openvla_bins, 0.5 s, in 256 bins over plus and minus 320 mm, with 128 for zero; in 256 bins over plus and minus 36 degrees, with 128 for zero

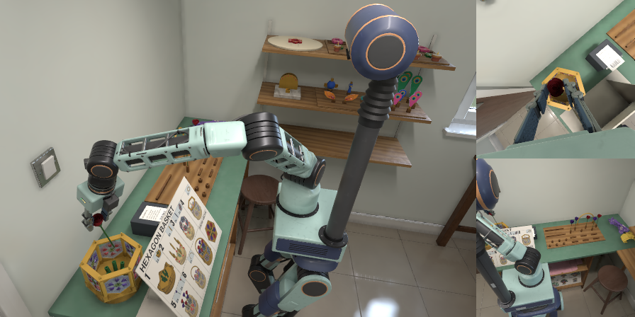R -404 175 888, -38 61 69, 58 -43 70, 38. Base. Camera 970, 6 -83 -55

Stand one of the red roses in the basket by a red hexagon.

119 157 128 129 126 125 59 128 128 128
